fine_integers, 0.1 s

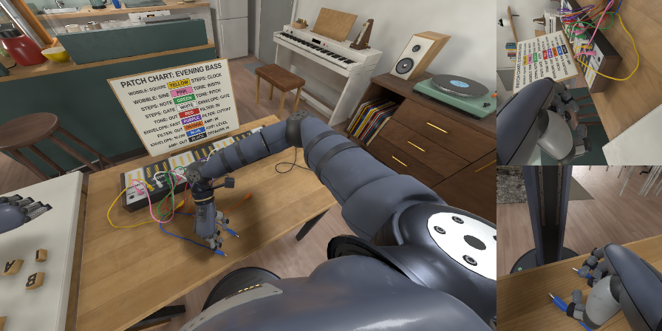R 298 -17 43, -24 -33 -91, -81 59 0, 10, tips 17 29 107, 18 65 108, 6 43 74, -10 41 66, -21 39 60. L 507 439 176, 70 12 -71, -18 98 -1, 11, tips 17 -28 106, 17 -65 108, 6 -44 74, -10 -40 66, -22 -40 60. Base. Camera 120 -28 604, 58 -24 -78, -38 -93 0
29757,-1672,4264,12426,-24514,2709,1013,1744,2908,10669,1795,6531,10757,635,4312,7424,-953,4056,6628,-2094,3930,5953,50678,43890,17561,-2151,23462,803,1105,1723,-2846,10613,1744,-6537,10762,640,-4365,7434,-963,-4028,6618,-2175,-3954,5956,0,0,0

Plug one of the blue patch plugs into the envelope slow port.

28160,805,3057,11426,-24990,2357,1020,1741,2902,10670,1796,6531,10752,635,4315,7436,-957,4082,6561,-2159,3932,5893,50671,43858,17533,-2139,23458,801,1140,1767,-2772,10652,1681,-6548,10758,638,-4371,7370,-963,-4029,6624,-2162,-3955,5966,4,0,2
